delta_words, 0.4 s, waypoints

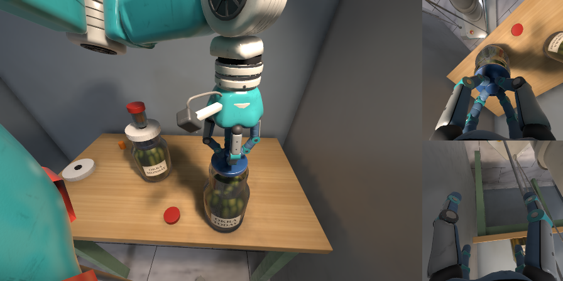R 197 457 -135, -9 70 71, -65 -58 49, 126, tips 0 -73 123, 72 0 123, 0 72 123, -72 0 123. L 35 189 207, 0 100 1, -100 0 -3, 17, tips 0 15 123, 16 0 123, 0 -16 123, -15 0 122. Base. Head 40 38. Camera 1186, 0 62 79, 100 0 0

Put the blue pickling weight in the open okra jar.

L right 1 down 4 tipleft 1 close 15t500483490i477500486m500523486r522500487 B500500500
